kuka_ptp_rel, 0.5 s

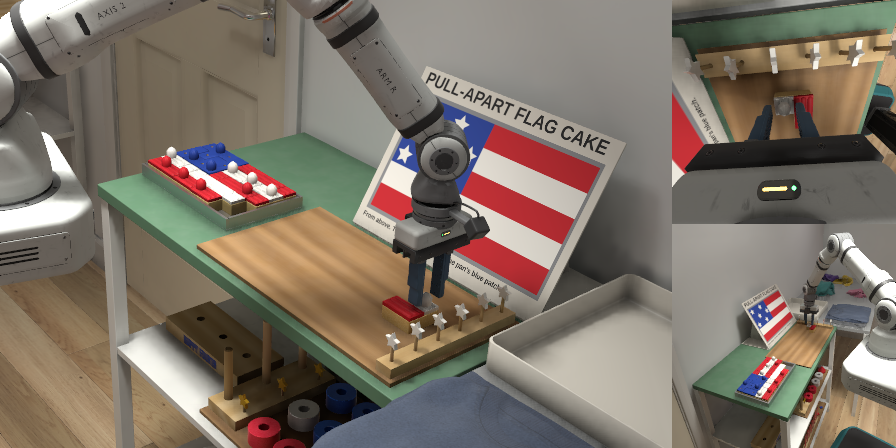R joints 28 56 86 0 39 50, 600 -284 58, -1 0 -100, -98 -22 1, 34. Torso joints 583. Base. Camera -118 -1354 803, 42 79 -45, 89 -44 5

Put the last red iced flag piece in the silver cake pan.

PTP_REL {A1 -0.02, A2 0.63, A3 -0.14, A4 -0.02, A5 -0.43, A6 0.03}
GRIP(0.0)
